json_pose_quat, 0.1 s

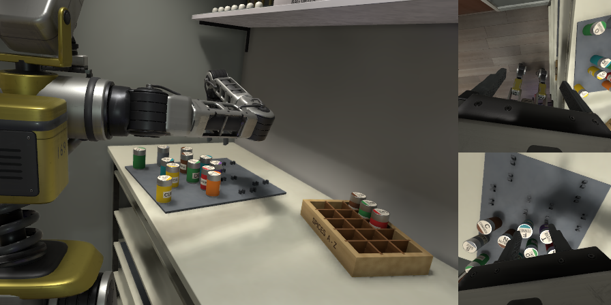R 490 -427 150, 14 -11 -98, -60 -80 1, 55. L 402 37 272, 0 0 -100, 0 -100 0, 110. Base. Camera -685 -275 444, 95 -16 -27, -14 -99 10
{"right": {"position": [0.490, -0.427, 0.150], "rotation": [0.030, 0.945, -0.314, 0.083], "gripper": 0.055}, "left": {"position": [0.402, 0.037, 0.272], "rotation": [0.000, 1.000, 0.000, 0.000], "gripper": 0.110}, "base": [0.000, 0.000, 0.000]}

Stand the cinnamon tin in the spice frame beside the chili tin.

{"right": {"position": [0.535, -0.385, 0.143], "rotation": [0.043, 0.916, -0.387, 0.102]}}
